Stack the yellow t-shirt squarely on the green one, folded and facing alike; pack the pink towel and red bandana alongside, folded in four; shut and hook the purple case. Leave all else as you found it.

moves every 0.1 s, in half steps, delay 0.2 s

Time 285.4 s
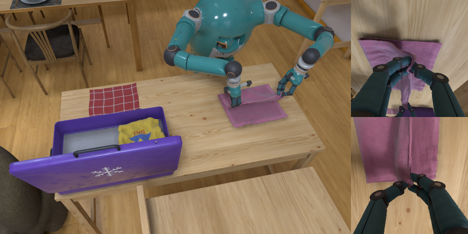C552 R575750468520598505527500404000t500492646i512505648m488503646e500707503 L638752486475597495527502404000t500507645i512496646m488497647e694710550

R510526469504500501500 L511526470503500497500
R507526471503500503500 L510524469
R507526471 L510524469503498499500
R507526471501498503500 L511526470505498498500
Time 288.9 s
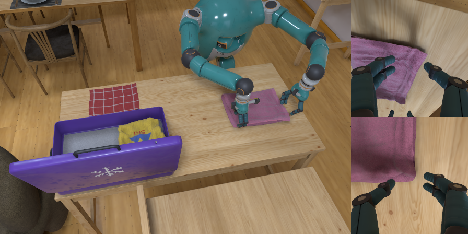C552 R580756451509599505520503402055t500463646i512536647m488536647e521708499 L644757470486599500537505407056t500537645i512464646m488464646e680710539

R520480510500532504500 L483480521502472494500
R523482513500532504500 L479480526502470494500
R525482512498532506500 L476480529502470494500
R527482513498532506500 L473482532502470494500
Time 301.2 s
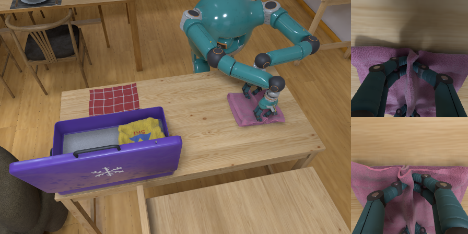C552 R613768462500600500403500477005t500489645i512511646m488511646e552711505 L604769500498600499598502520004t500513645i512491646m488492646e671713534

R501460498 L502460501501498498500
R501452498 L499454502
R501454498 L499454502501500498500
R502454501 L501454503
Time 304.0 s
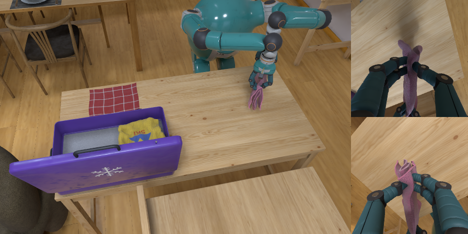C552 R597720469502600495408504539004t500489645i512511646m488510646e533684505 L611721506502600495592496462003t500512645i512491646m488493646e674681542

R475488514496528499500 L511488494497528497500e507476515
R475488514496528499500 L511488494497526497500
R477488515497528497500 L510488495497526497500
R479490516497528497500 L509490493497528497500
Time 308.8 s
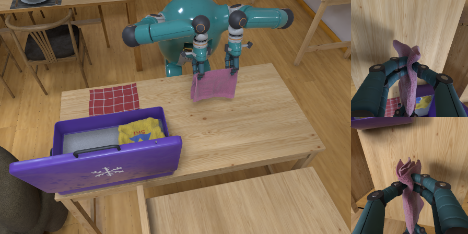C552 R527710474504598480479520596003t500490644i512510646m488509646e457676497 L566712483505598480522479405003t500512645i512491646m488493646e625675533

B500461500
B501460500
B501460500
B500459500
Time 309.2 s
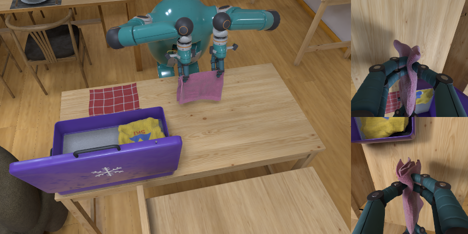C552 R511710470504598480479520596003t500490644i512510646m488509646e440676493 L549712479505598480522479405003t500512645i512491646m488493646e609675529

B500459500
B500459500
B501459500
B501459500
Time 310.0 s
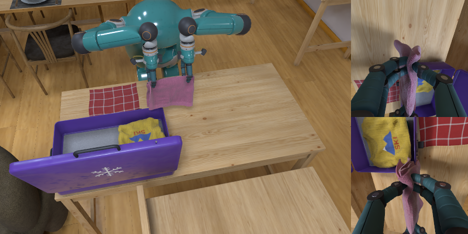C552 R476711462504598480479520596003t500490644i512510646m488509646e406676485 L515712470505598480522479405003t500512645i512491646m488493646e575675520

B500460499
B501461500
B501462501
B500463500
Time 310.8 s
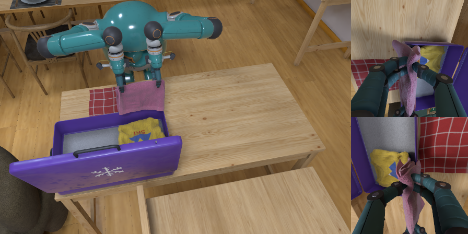C552 R444710454504598480479520596003t500490644i512510646m488509646e373676477 L482712463505598480522479405003t500512645i512491646m488493646e542675512

B500468500
B500470500
B500471500
B500472500
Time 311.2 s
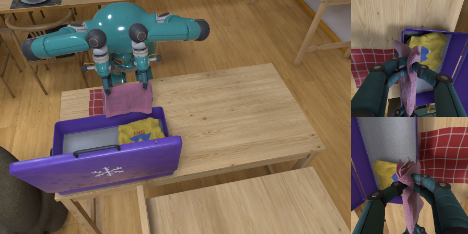C552 R430711450504598480479520596003t500490644i512510646m488509646e359676473 L468712459505598480522479405003t500512645i512491646m488493646e528675509

B500473500
B501475500
B501477500
B500479499
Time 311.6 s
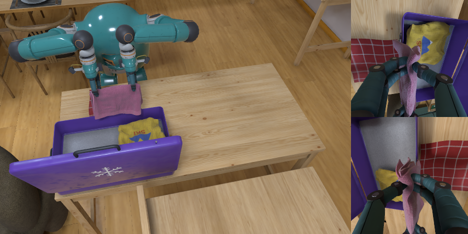C552 R418711448504598480479520596003t500490644i512510646m488509646e347676470 L457712456505598480522479405003t500512645i512491646m488493646e516675506

B500481499
B500483500
B500484501
B500486500
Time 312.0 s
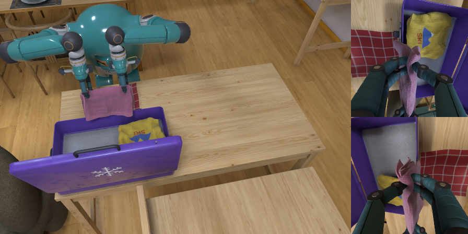C552 R409710445504598480479520596003t500490644i512510646m488509646e338676468 L448712454505598480522479405003t500512645i512491646m488493646e507675503

B500488500
B500490500
B500492500
B500494500
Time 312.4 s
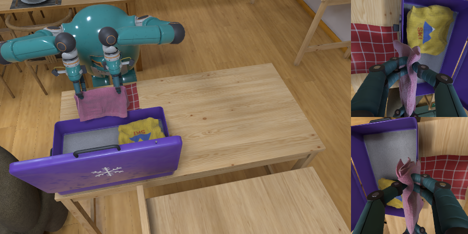C552 R404711444504598480479520596003t500490644i512510646m488509646e332676467 L443712453505598480522479405003t500512645i512491646m488493646e501675502

B500496500
hold
hold
hold
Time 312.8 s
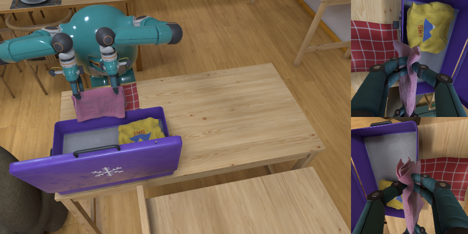C552 R402711443504598480479520596003t500490644i512510646m488509646e330676466 L440712452505598480522479405003t500512645i512491646m488493646e498675501

R500500500500500500500
R497500497 L497500497
R493498491 L493498491
R487496484498500499500 L487496484498500499500
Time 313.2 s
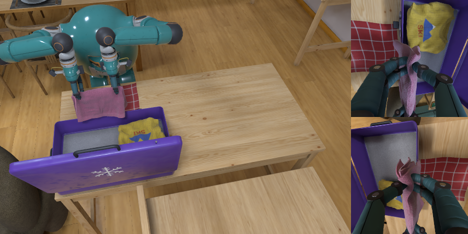C552 R402711443504598480479520596003t500490644i512510646m488509646e330676466 L440712452505598480522479405003t500512645i512491646m488493646e498675501

R481494476496500499500 L483494477
R479494471496502499500 L479494471496500499500
R478494468496502499500 L480494469
R480496469496500499500 L481496467496502499500
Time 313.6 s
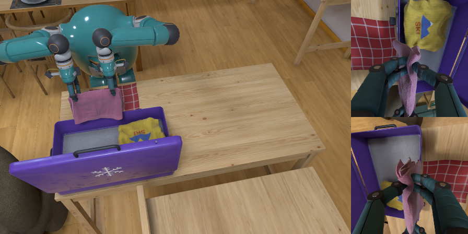C552 R399710439504598479478522595003t500490644i512510646m488509646e328677466 L437711448505598479522478405003t500512645i512491646m488493646e495675500

R481496467496500499500 L482498468496502500500
R481498465496500499500 L482498468496500500500
R483500466494500500500 L483498466496500499500
R485500466 L486500465494500498500
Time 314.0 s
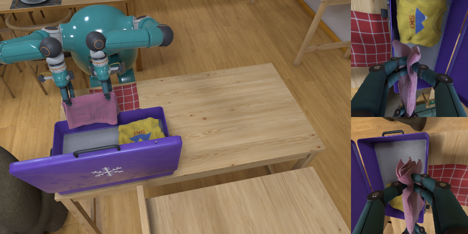C552 R395709432505597477478524595003t500489645i512510645m488509646e325678467 L433710441505597476522476405003t500512645i512491646m488493646e489675497

R488500465494502498500 L488500465
R488500463494502498500 L488500463494500500500
R488502463494500498500 L490502464492502499500
R490504464492500499500 L490504464493502497500
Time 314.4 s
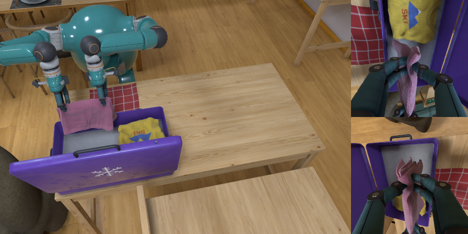C552 R392709425506596473479528594003t500489645i512510645m488509646e324679466 L430710433506596474522473406003t500512645i512491646m488493646e482675494

R492506465492500499500 L493506463494500498500
R493506463493502497500 L495506464492500499500
R495508462494502498500 L496508464492500499500
R497510463494500500500 L496510464493500497500
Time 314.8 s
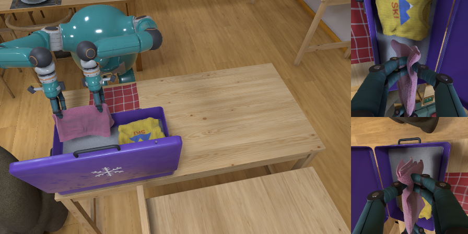C552 R390710417507595469479532592003t500489645i512510645m488509646e323680466 L428711425507595469521468408003t500512645i512492646m488493646e477676492

R496512464492500499500 L497512463494500498500
R498514465493502497500 L499512463492500499500
R500514466493502497500 L500514466492500499500
R502516467492500499500 L504518467493500497500
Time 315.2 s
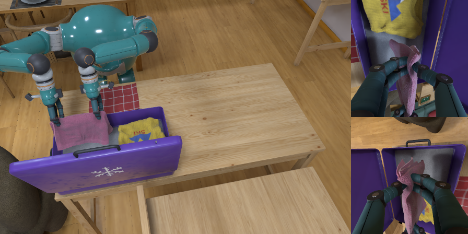C552 R389712409508593464479537591003t500489645i512509645m488509646e324682465 L428713417508593465521464409003t500512645i512492645m488494646e472678491

R503522469492500499500 L505522470493502497500
R504526472 L504524472
R504526474494500498500 L506528474496500500500
R504530478 L505530476496500500500
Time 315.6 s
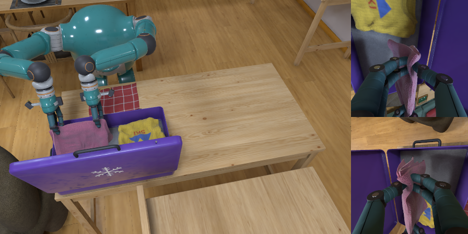C552 R390716401509591460480541589003t500489645i512509645m488509646e325685464 L428717410509591460520458411003t500512645i512492645m488494646e470680489

R505532481496500499500 L506530479496500499500
R504526484e501506498 L504526484496500499500
R501514492498502499500
hold
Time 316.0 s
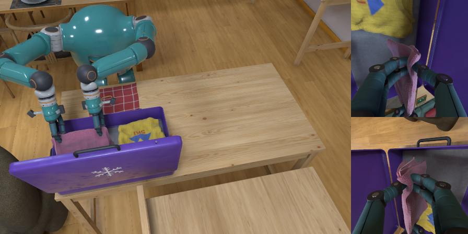C552 R391722397510590457480544588002t500489645i512509645m488509646e326688462 L430724405510590458520457412003t500512645i512492645m488494646e469684488

hold
hold
R500514494498500499500 L503514493498500499500
R502530488496500499500 L503530486
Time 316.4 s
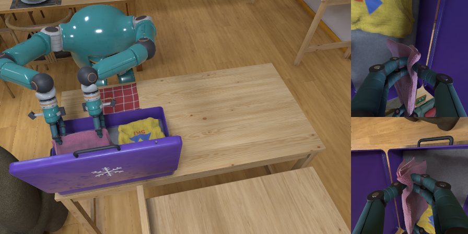C552 R391723396510590457480544588002t500489645i512509645m488509646e326688462 L430725405510590457520456413003t500512645i512492645m488494646e470685487

R503538486496500499500 L503538486496500499500
R502536490 L503538493
R501536498 L501536498500500500500
R499536504502502501500 L500536504504500501500
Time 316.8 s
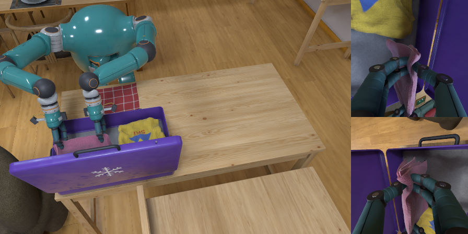C552 R392729394510589455480546587002t500489645i512509645m488509646e325690462 L430731402510589455520454413003t500513645i512492645m488494646e470688487

R497536507506500502500 L499536508506500500500
R498534512510500502500 L498534512510500502500
R495530519514500503500 L495532518514500503500
R493528525516500504500 L495528524514500503500
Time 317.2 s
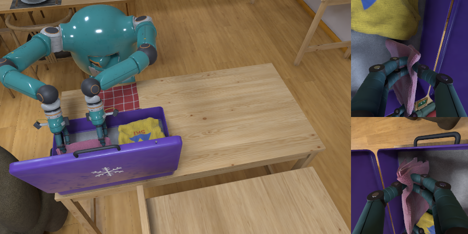C552 R392737395510590458480543588002t500489645i512509645m488509646e325694461 L430738404510590458520457412003t500513645i512492645m488494646e471691486

R494524528514500503500 L494524528514500503500
R493522529514502503500 L495522530514500503500
R493520529514502503500 L495522530514502503500
R493520529514500503500 L494522528514502503500
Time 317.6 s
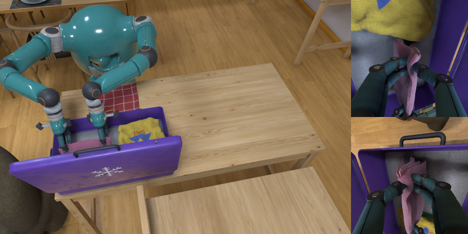C552 R390743400507594468479533592002t500489645i512509645m488509646e325696461 L429744409507594468521467408003t500512645i512492645m488494646e471694485

R494522528516500502500 L494522528516500504500
R493522529518500503500 L493522529518500503500
R494522528518500505500 L493522529520500503500
R493522529518502505500 L495522530520500503500
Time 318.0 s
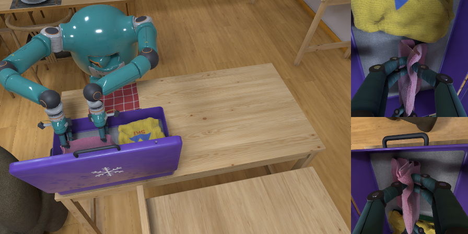C552 R389748407505598479478522595003t500490644i512510645m488509646e324697461 L427749416505597478522478405003t500512645i512492646m488493646e473696485

R493522529520502503500 L496522528519500505500
R494522528520500503500 L494522528519500505500
R494522528520500503500 L494524528520500503500
R494522528521500506500 L494522528520502503500
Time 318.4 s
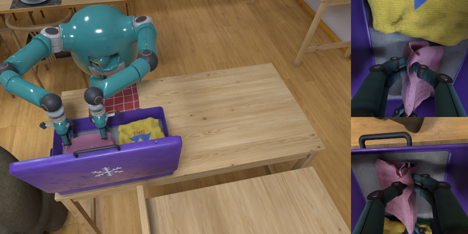C552 R387753414502600492478508597002t500490644i512510646m488509646e324699460 L426754422502600492522492403002t500512645i512491646m488493646e472699484

R494522528519500505500 L494522528519500505500
R494522528518500505500 L496524528518500505500
R493524529518502505500e503504499 L496524528518500503500
R494524528518502503500 L494522528518500503500
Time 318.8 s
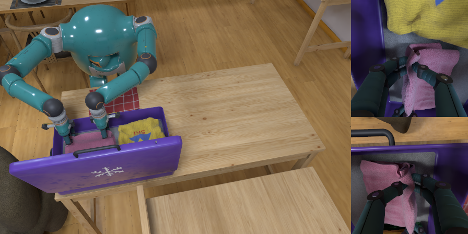C552 R386758420498600506478493597002t500490644i512510646m488509646e326701459 L424759428498600507522507403002t500512644i512491646m488493646e470703484

R494518521516500502500 L496520522516500504500
R497514514512500502500 L496514516512502502500
R499508508506500502500 L499508508
L499504502502500501500
